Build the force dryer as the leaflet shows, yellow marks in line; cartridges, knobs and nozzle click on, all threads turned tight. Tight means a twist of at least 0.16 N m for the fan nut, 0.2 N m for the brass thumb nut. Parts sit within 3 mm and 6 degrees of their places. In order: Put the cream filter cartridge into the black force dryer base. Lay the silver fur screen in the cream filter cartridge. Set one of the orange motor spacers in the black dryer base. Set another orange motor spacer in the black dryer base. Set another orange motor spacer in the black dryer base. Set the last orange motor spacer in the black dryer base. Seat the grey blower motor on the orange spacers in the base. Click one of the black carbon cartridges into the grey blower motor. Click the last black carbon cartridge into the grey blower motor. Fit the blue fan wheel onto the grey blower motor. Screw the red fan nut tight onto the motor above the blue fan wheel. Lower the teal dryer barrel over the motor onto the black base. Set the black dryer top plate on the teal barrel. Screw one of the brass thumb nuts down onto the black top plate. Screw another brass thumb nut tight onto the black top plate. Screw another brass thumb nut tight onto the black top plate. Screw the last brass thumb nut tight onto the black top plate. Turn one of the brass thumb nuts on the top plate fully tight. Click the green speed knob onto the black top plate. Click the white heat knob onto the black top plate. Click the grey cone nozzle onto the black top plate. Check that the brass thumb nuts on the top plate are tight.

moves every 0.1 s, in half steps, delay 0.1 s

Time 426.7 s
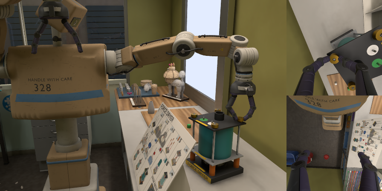C515 R431516455500600500599500517126t500426646i500574647e373478474 L596586473500600501403500523018t500517645i500483646e544518503

L496494504498610500500t500474487i500538478
L496494504500610500500t500491497i500515495
L496494504500602500500t500501500i500499500
L496496504500566500500t500503500i500497500
L496496504t500504500i500495500
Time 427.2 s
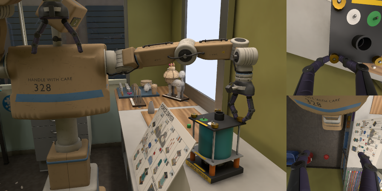C515 R431516455500600500599500517126t500426646i500574647e373478474 L596585474500600500456500590023t500520646i500481646e546524506

Lt500507500i500493500
Li500494500
Lt500503500i500496500
Lt500501500i500499500
hold
L492496502
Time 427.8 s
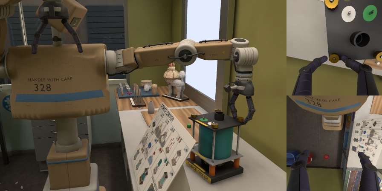C515 R431516455500600500599500517126t500426646i500574647e373478474 L596585474500600501457500590035t500526646i500474646e546524506

hold
L494498502
hold
hold
L494496504498454500500
